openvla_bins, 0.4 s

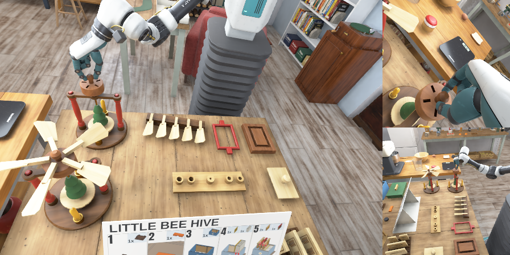R -329 -166 667, -18 66 73, -88 23 -42, 7, tips 16 32 124, 16 61 125, 7 45 63, -10 43 56, -22 42 51. Base. Camera 714, 17 -65 -74

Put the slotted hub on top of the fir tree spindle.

126 134 136 128 127 127 0 128 128 128 128 128 128 128 128 128 128 128 128 128 128 128 128 128 128
